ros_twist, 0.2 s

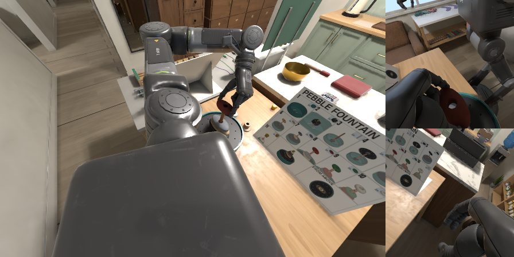R 349 -299 303, -4 13 -99, 94 33 0, 30, tips 15 24 124, 24 69 125, 6 70 125, -10 40 66, -22 40 60. L 222 369 242, -47 -5 -88, -9 100 0, 52, tips 15 -3 125, 16 -94 127, 6 -45 62, -10 -43 56, -22 -42 51. Base. Head 75 56. Camera 8 69 605, 15 53 -83, 96 -26 0

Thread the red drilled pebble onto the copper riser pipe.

right_twist: {linear: {x: 0.000, y: 0.000, z: 0.000}, angular: {x: 0.00, y: 0.00, z: 0.00}}
right_gripper: {position: 0.030}
right_thumb: {thumb_x: 0.000, thumb_y: 0.000, thumb_z: 0.000}
right_index: {index_x: 0.000, index_y: 0.000, index_z: 0.000}
right_middle: {middle_x: 0.000, middle_y: 0.000, middle_z: 0.000}
right_ring: {ring_x: 0.000, ring_y: 0.000, ring_z: 0.000}
right_little: {little_x: 0.000, little_y: 0.000, little_z: 0.000}
left_twist: {linear: {x: 0.000, y: 0.000, z: -0.060}, angular: {x: -0.03, y: 0.00, z: -0.07}}
left_gripper: {position: 0.036}
left_thumb: {thumb_x: 0.000, thumb_y: 0.000, thumb_z: 0.000}
left_index: {index_x: 0.000, index_y: 0.000, index_z: 0.000}
left_middle: {middle_x: 0.000, middle_y: 0.000, middle_z: 0.000}
left_ring: {ring_x: 0.000, ring_y: 0.000, ring_z: 0.000}
left_little: {little_x: 0.000, little_y: 0.000, little_z: 0.000}
cmd_vel: {linear: {x: 0.000, y: 0.000}, angular: {z: 0.00}}
head: {pan: 0.00, tilt: 0.00}
